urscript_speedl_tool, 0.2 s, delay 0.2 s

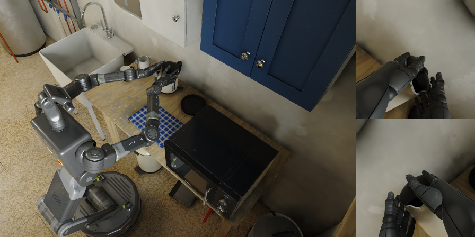R -111 1193 1305, -30 18 94, 95 14 28, 50, tips 68 87 87, 35 146 93, 5 159 96, -23 147 94, -50 124 82. L -97 1192 1289, 95 20 -23, -21 -13 -97, 48, tips 69 -87 86, 36 -144 95, 6 -157 98, -22 -151 90, -49 -126 80. Camera 2261, 0 80 61, 100 0 0

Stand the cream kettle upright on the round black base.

speedl(in_tool([0.004, 0.014, -0.032, -0.03, 0.01, 0.01]), a=5) # right
rq_move(125) # right
set_thumb([0.000, 0.000, 0.000]) # right
set_index([0.000, 0.000, 0.000]) # right
set_middle([0.000, 0.000, 0.000]) # right
set_ring([0.003, 0.005, -0.001]) # right
set_little([0.000, 0.000, 0.000]) # right
speedl(in_tool([0.010, 0.021, 0.027, -0.01, 0.00, 0.00]), a=5) # left
rq_move(128) # left
set_thumb([0.000, 0.000, 0.000]) # left
set_index([-0.003, -0.009, -0.011]) # left
set_middle([0.000, 0.000, 0.000]) # left
set_ring([0.000, 0.005, 0.007]) # left
set_little([0.000, 0.000, 0.000]) # left
